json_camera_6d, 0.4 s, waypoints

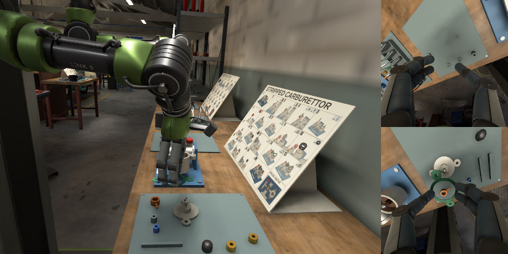R -37 103 491, -8 96 27, -22 24 -94, 38, tips 0 -28 145, 12 28 146, -12 28 147. L -61 -75 894, 8 88 46, -58 42 -70, 40, tips 0 29 146, 12 -28 146, -12 -28 146. Base. Camera 331, 6 -96 -28
{"right": {"position": [-0.037, 0.103, 0.491], "rotation": [0.972, 0.130, -0.193, -0.220, 0.244, -0.944], "gripper": 0.038, "thumb": [0.000, -0.028, 0.145], "index": [0.012, 0.028, 0.146], "middle": [-0.012, 0.028, 0.147]}, "left": {"position": [-0.061, -0.075, 0.894], "rotation": [0.814, 0.210, -0.542, -0.576, 0.421, -0.701], "gripper": 0.040, "thumb": [0.000, 0.029, 0.146], "index": [0.012, -0.028, 0.146], "middle": [-0.012, -0.028, 0.146]}, "base": [0.000, 0.000, 0.000]}

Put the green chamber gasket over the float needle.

{"right": {"position": [-0.028, 0.044, 0.594], "rotation": [0.973, 0.145, -0.179, -0.211, 0.248, -0.946], "gripper": 0.023, "thumb": [0.000, -0.023, 0.144], "index": [0.012, 0.024, 0.146], "middle": [-0.012, 0.024, 0.146]}, "left": {"position": [-0.061, -0.075, 0.893], "rotation": [0.814, 0.209, -0.543, -0.576, 0.421, -0.701], "gripper": 0.040, "thumb": [0.000, 0.030, 0.146], "index": [0.012, -0.027, 0.146], "middle": [-0.012, -0.028, 0.146]}, "base": [0.000, 0.000, 0.000]}
